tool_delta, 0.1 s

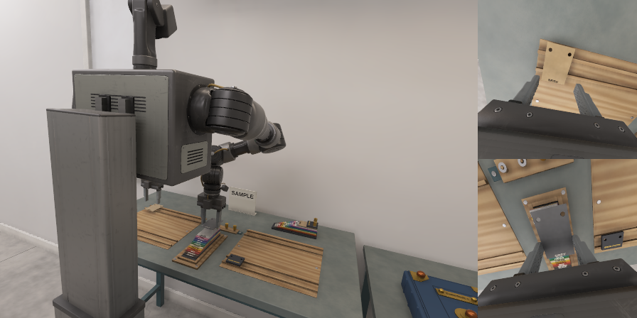R -84 486 976, 0 100 0, 93 -1 -38, 57. L -426 521 1265, 0 100 -1, 93 -1 -37, 68. Base. Camera 1437, 1 21 98, 100 -7 0

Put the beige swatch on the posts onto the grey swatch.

R503489506501500499490 L503493509501500500500 B500500500
